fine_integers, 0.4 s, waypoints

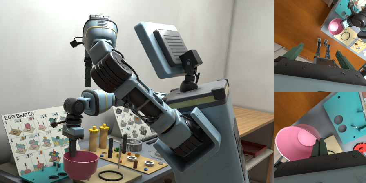R 550 -16 979, -5 4 -100, 77 -63 -6, 3. L 406 161 1332, 0 0 -100, 0 -100 0, 110. Base. Camera -104 1510 1544, 24 -96 -16, -96 -26 9
55015,-1585,97934,-27869,-13156,349,271,40621,16087,133231,31409,8,12,11000,0,0,0

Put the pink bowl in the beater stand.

53354,-6486,106213,-27838,-13124,409,27,40589,16063,133232,31411,8,14,11000,-1,17,-2
